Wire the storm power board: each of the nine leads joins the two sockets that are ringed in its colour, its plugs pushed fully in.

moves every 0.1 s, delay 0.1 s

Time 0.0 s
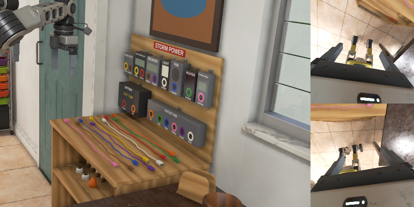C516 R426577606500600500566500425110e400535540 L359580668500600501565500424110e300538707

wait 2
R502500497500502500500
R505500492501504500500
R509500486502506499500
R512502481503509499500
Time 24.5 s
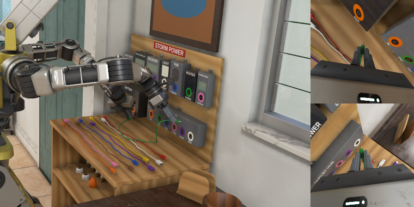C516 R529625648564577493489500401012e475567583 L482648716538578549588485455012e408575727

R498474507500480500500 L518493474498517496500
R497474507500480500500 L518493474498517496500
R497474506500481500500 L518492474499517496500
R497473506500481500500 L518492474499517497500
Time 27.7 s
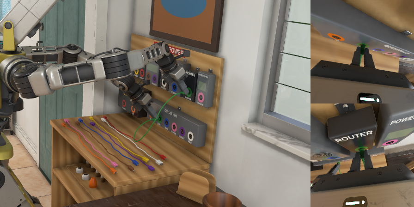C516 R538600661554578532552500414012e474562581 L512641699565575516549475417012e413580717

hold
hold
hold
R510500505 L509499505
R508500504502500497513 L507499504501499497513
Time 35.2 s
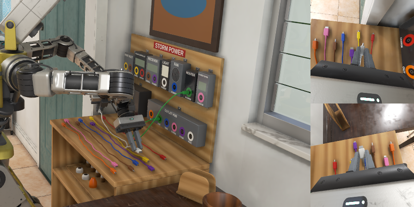C516 R494649621538577448419500441017e477578584 L444646735481578560595498533012e399574738

R509497503500481500500 L522482484499515497500
R510497504500481500500 L523482484499516497500
R510497504500480500500 L523482484499516497500
R509497503500480500500 L523481484499515497500
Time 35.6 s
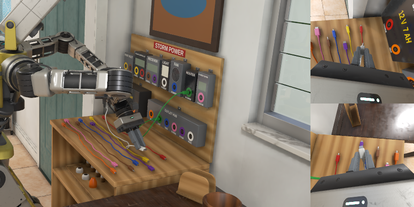C516 R498647622551577460438500421017e476576579 L454638729499579561599494510012e400569735

R509497503500481500500e495493484 L523481483499515497500
R509497503500481500500e495493484 L523482483499515497500
R509497504500481500500 L523482483499515497500
R508497504501481500500 L523481483499516497500
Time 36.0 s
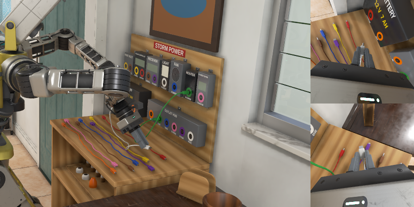C516 R502646624560577477464500407017e474574572 L464630722515579559599490488012e401565732

R508498503500481500500 L522482483499516497500
R508497504500480500500e491504478 L522481483499515497500
R508496504500480500500e489508474 L523481483499515497500
R508496504500481500500 L523482482499515497500
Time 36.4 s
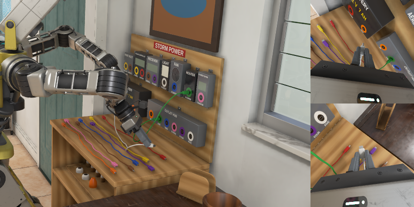C516 R505645625564577495492500400017e471573563 L474622714532579552593485466012e402561730

R508496504501481500500 L522481482499515497500
R507497504500481500500 L522481482499515497500
R506498503500481500500e488509480 L522481482499515497500
R507497504500481500500 L522481481499516497500
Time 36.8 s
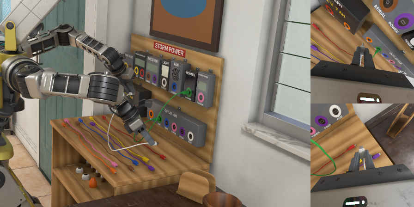C516 R508643627563577513520500402017e467576554 L484614707545578543582481446012e403559728

R507497503500481500500 L522481482499516497500
R509496505500481500500 L521482482499515497500
R517498510500485500500 L521482482499515496500
R528499516500491500500 L522481481499515496500
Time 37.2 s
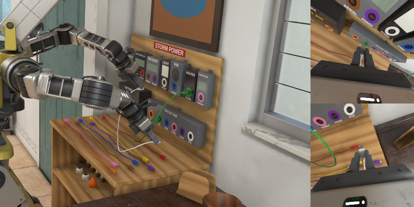C516 R512642629557577530546500411017e462578547 L493606699557576530567477429012e404558726

R538500522500496500500 L522483484499514497500
R544500524 L522485488499512498500
R541499523 L521490496500508498500
R534499520e514495530 L518495502500504499500
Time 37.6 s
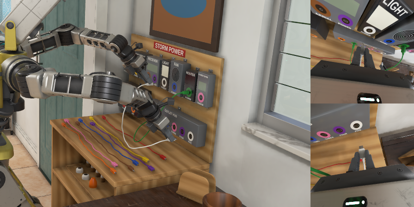C516 R528642639555577533551500414017e469576557 L503599693565574517552474418012e406559723

R522499512e509497521 L512498504
R511499506e504499510 L507499504
Re501499503
hold
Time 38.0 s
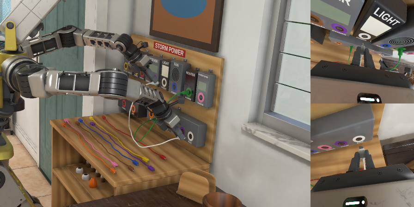C516 R536642644555577533551500414017e473575566 L507598695565574516550474417012e408560720

hold
R500500500
hold
hold
hold
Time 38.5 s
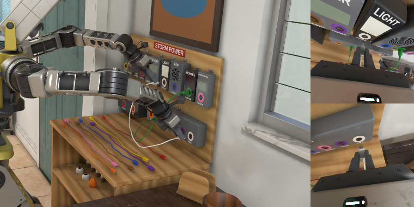C516 R536642644555577533551500414017e473575566 L507598695565574516550474417012e408560720

hold
R504500503500499500500 L504500502500501500500
R508500506 L509500505
R511500507 L511500506
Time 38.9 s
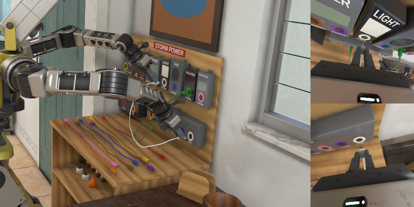C516 R537642645555577533552500414017e473575567 L508598696565574516549474417012e408561720

R511501507500500499500 L511500506
R510500506 L510499505
R509500505 L510500505
R509499505 L510500505501499499500
